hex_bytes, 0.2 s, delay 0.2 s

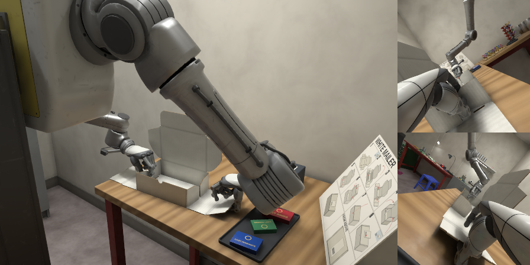R 88 602 944, -28 94 17, -80 -33 50, 23, tips 15 24 122, 17 78 124, 7 47 80, -11 43 71. L -186 588 1104, 41 85 -34, -71 53 46, 0, tips 20 -48 118, 19 -63 127, 7 -48 67, -11 -47 59. Base. Camera 618, 0 34 94, 100 -1 0

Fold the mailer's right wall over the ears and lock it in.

7FF91D7078BF800800C52800800800800800800800800800800800800800800800800800800FFF800800800800800800800800800800800800800800800
